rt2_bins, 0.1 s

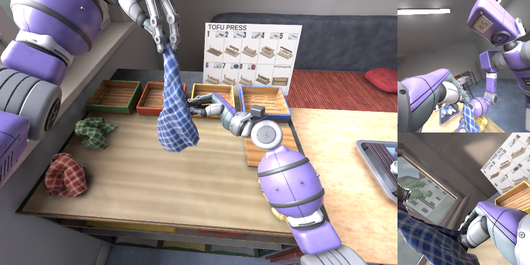R 535 33 219, 0 100 -8, 100 0 -1, 0, tips 16 36 124, 21 51 126, 4 51 125, -13 51 122. L 491 66 401, -47 -39 -79, 28 78 -55, 0, tips 10 -57 121, 21 -47 124, 4 -59 130, -13 -47 122. Base. Head 0 50. Camera 173 0 539, 64 0 -77, 0 -100 0

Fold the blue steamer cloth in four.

0 128 128 128 128 128 128 254 128 129 128 128 124 127 128 125 128 128 125 128 128 128 128 128 128 128 254 128 128 128 128 128 128 128 128 128 128 128 128 128 128 128 128 128
